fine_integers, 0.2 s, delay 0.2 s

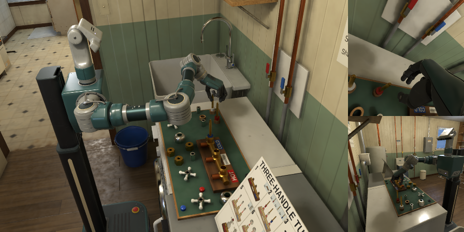R 616 47 168, 6 -3 -100, 95 -31 7, 26, tips 15 26 124, 24 67 126, 6 67 125, -10 40 66, -22 40 59. Base. Camera 296 -1163 903, 8 83 -55, 99 -13 -6
61632,4716,16765,24896,18148,528,2597,1514,2611,12426,2410,6678,12553,609,6738,12505,-968,4040,6571,-2158,3956,5910,0,0,0

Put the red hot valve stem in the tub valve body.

62640,7213,15736,25147,17896,610,2613,1528,2596,12428,2408,6684,12551,607,6744,12502,-970,4018,6559,-2142,3954,5877,-3,-1,0
